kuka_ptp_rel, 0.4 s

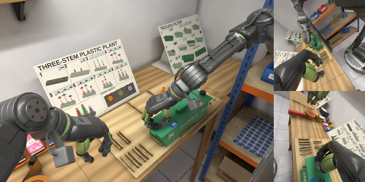R joints 101 42 -119 124 54 -39 52, 409 -66 113, 0 0 -100, 67 75 0, 19, tips 14 30 124, 21 66 125, 4 64 126, -13 60 122, -27 61 109. L joints 86 64 -83 114 115 -67 -45, 389 183 202, -1 0 -100, -1 100 0, 20, tips 15 -30 124, 24 -64 126, 6 -65 126, -10 -40 66, -21 -39 60. Torso joints 466. Base. Camera 110 300 614, 59 -54 -60, -67 -74 0

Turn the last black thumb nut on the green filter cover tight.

R: PTP_REL {A1 -6.99, A2 -10.92, A3 8.24, A4 3.47, A5 -9.16, A6 -38.84, A7 48.69}
R: GRIP(4.4)
R: SET_thumb({thumb_x 1.5, thumb_y -0.6, thumb_z 0.0})
L: PTP_REL {A1 0.12, A2 -0.08, A3 0.00, A4 -0.15, A5 0.11, A6 -0.12, A7 -0.01}
L: GRIP(19.5)
SET_torso({t1 -1.0})
